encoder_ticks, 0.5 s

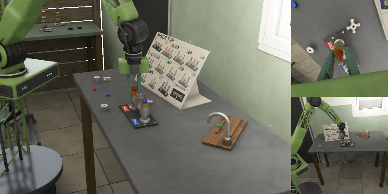R joints 9 34 114 0 32 -129, 762 -114 72, 0 0 -100, 87 49 0, 28. Torso joints 563. Base. Camera 1260 -1302 616, -32 86 -40, 93 35 0
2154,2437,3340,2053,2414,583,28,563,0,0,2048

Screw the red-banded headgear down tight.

2153,2437,3341,2051,2412,1083,20,563,0,0,2048
